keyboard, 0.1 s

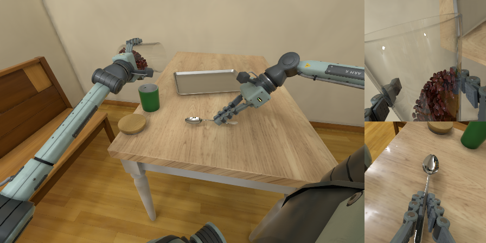R 131 335 416, -65 76 0, 0 0 100, 8. L -157 193 630, 18 3 98, 13 99 -6, 96. Camera 384, 0 64 77, 100 0 0

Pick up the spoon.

R> a3 r17 w4 e1 l1 x3 L> x11
